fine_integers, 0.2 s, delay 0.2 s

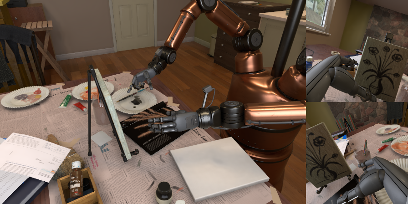R 670 -131 904, 48 78 -41, 78 -59 -21, 60, tips 13 -10 103, 12 89 104, 6 36 62, -8 34 55. L 706 105 922, 46 -84 -29, -88 -42 -21, 81, tips 13 10 103, 18 -89 104, 3 -89 105, -11 -90 102. Camera 977 580 1315, -39 -76 -52, -88 47 -1
67006,-13109,90356,-20377,-8435,-11555,6007,1291,-1022,10335,1236,8870,10388,556,3619,6210,-828,3398,5530,70554,10542,92245,17596,-13150,14801,8060,1261,1028,10332,1775,-8899,10427,338,-8948,10526,-1056,-9014,10208

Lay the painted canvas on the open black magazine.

69907,-10256,91437,-18190,-8860,-15004,6017,1294,-1041,10338,1240,8893,10387,558,3649,6163,-826,3409,5489,73014,8894,92457,16280,-11355,16503,8060,1259,1026,10333,1776,-8897,10428,337,-8946,10526,-1058,-9014,10208
